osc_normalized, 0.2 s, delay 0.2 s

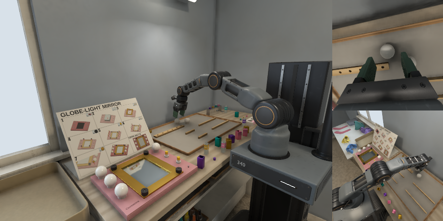R -8 -661 85, 4 -25 -97, -99 -12 -1, 62. Base. Camera 818 289 450, -58 -77 -25, -80 61 -3

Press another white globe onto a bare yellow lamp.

[0.006, -0.018, -0.082, 0.000, 0.000, 0.000, -0.32, 0.000, 0.000, 0.000]
